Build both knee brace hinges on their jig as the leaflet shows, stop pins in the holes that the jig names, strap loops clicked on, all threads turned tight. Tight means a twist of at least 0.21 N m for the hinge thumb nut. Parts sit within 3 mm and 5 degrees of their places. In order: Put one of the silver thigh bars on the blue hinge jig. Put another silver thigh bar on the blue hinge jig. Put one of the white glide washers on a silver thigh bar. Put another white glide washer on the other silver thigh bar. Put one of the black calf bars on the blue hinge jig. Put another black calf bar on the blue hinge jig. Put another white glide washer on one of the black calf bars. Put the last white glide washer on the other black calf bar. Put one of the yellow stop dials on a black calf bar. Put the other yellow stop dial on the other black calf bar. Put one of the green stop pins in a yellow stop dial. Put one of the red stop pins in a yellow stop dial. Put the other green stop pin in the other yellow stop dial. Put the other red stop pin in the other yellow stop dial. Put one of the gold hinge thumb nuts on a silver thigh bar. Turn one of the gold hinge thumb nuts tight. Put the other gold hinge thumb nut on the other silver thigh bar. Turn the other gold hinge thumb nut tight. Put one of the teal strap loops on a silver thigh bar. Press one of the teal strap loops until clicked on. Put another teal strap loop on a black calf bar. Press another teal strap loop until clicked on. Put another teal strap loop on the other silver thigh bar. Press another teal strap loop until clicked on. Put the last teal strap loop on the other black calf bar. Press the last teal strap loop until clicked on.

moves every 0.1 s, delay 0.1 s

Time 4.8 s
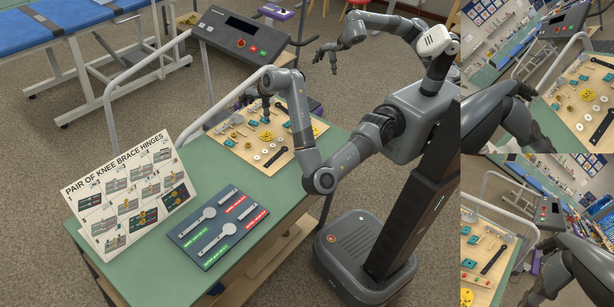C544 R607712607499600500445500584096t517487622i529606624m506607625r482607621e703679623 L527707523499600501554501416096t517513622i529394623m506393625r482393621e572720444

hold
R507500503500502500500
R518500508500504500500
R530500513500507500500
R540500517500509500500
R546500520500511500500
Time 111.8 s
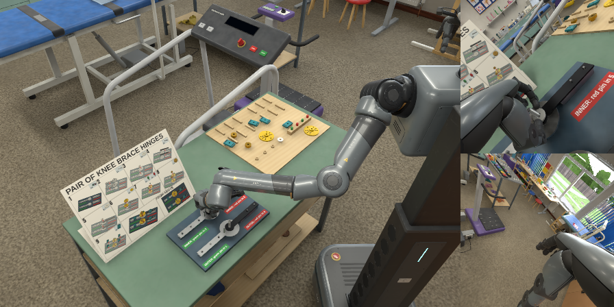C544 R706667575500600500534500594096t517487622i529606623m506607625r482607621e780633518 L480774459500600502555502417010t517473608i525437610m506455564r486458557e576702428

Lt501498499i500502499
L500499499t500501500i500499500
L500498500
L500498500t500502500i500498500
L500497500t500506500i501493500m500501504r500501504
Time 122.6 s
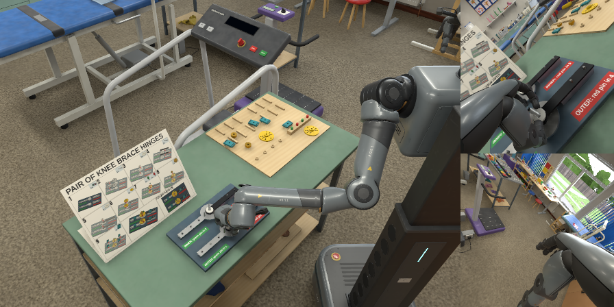C544 R706667575500600500534500594096t517487622i529606623m506607625r482607621e780634518 L498775441499600502555502416012t517474608i525437609m506455563r486458556e595705419

Lt501497498i500504498
L500499500t500499500i500501500
Lt500501500i500499500
L500498500t500502500i500498500
Lt500503500i500497500
L500498500t500507500i501492500m500501505r500501504
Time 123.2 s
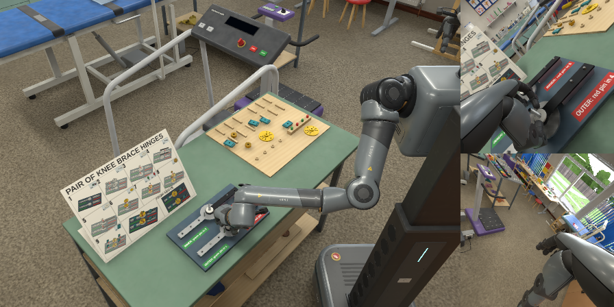C544 R706667575500600500534500594096t517487622i529606623m506607625r482607621e780634518 L498774441499600502555502416014t517475608i526435609m506455563r486458556e595705419

L500495500t500508501i501490500m500502507r500502506
L500485500t500505499m500501508r500502508
L502477505500499500500m500500506
L507475519500497500500m500499505r500500504
L513481536500495500500
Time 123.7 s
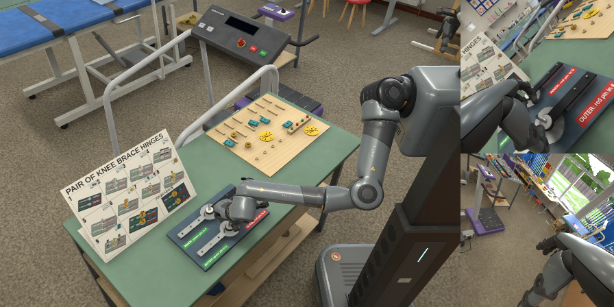C544 R706666575500600500534500594096t517487622i529606623m506607625r482607621e780634518 L499767443499600502556502417026t517483608i527425609m506456572r487460565e597703417

L517491550500493500500
L519501559501490500500
L520505562501489500500e521524523
L521506562500488500500e520528530
L521507561500487500500e516522526
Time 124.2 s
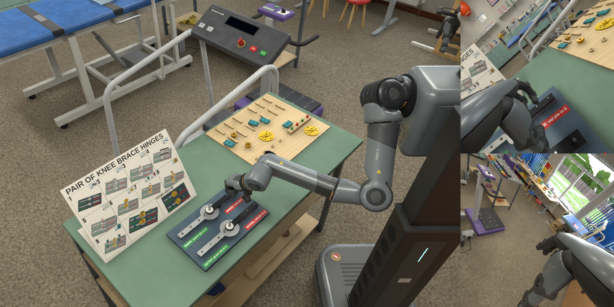C544 R706666575500600500534500594096t517487622i529606623m506607625r482607621e780633519 L509764472499600502569502428026t517483607i527425609m506456575r487460566e608710422

L520506561500486500500e508513517
L520506560500486500500e500508512
L520506560500486500500e494508513
L520506560500486500500e488510516
L520507561500485500500e482510519
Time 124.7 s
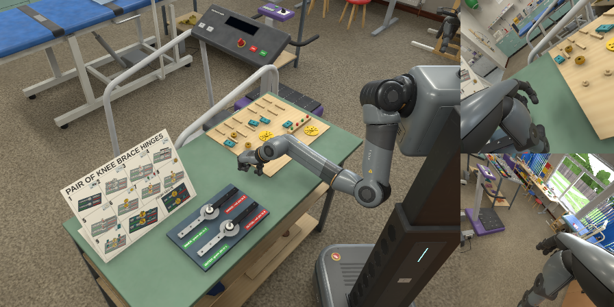C544 R706666575500600500534500594096t517487622i529606623m506607625r482607621e780633518 L521767506500600502586501449026t517483607i527425609m506456575r487460566e611718432

L520507560500485500500e475509521
L520506560500486500500e468508525
L520506560500487500500e467509532
L520506560500487500500e475511543
L520506560501488500500e488513553
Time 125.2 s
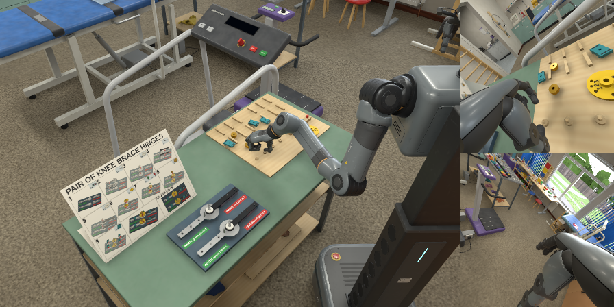C544 R706667575500600500534500594096t517487622i529606623m506607625r482607621e780634518 L533771539499600501596501473026t517483607i527425609m506456575r487460566e597724446

L520506558501489500500e498511556
L519506553500491500500
L515507544500493500500
L511509531500496500500
L506508518500498500500
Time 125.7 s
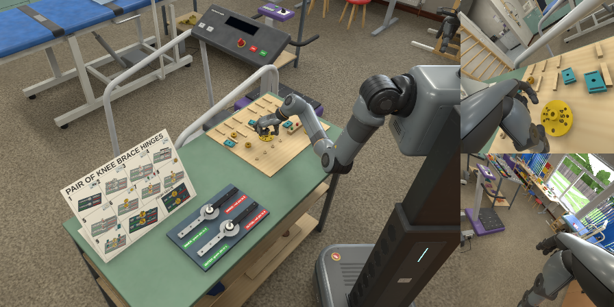C544 R706667575500600500534500594096t517487622i529606623m506607625r482607621e780633518 L543775567499600501600501491026t517483607i527425609m506456575r487460566e595728475

L503504507
hold
hold
hold
hold
L499500500e513502504
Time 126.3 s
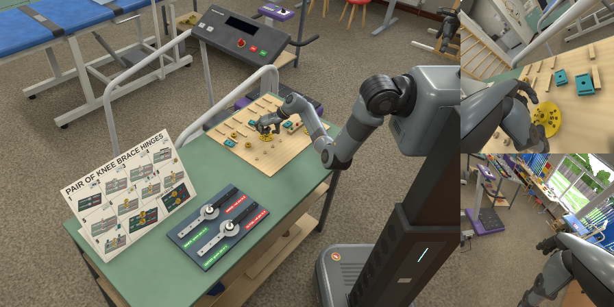C544 R706667575500600500534500594096t517487622i529606623m506607625r482607621e780633518 L544776570499600501600501492026t517483607i527425609m506456575r487460566e596728480

Le524504509
Le526503511
Le523502510
hold
hold
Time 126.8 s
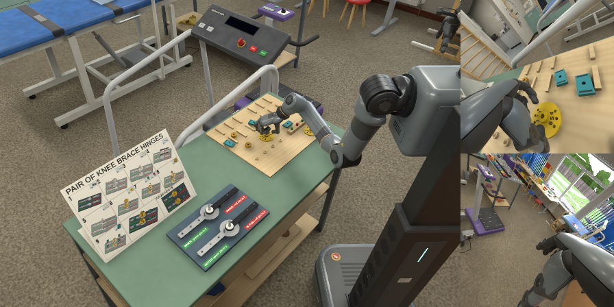C544 R706667575500600500534500594096t517487622i529606623m506607625r482607621e780634518 L544776570499600501600501492026t517483607i527425609m506456575r487460566e606730484

hold
hold
hold
L500506500t500497500i500504499e495499498
L500512501t500495500i500505499e489499496
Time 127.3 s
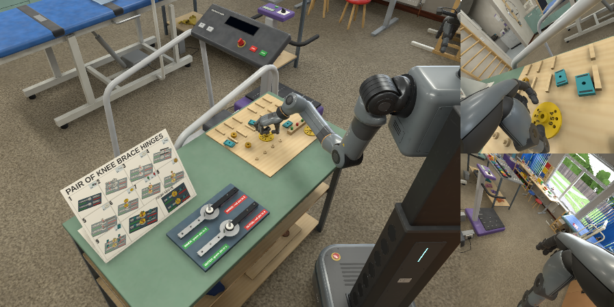C544 R706666575500600500534500594096t517487622i529606623m506607625r482607621e780634518 L544776570499600501600501492026t517483607i527425609m506456575r487460566e607730485

L499512500i500505500e488499496
L499509500t500497500i500505500e491500497
L500504500t500498500i500505500e496500499
Lt500498500i500505500e499500500
Lt500497500i500505500
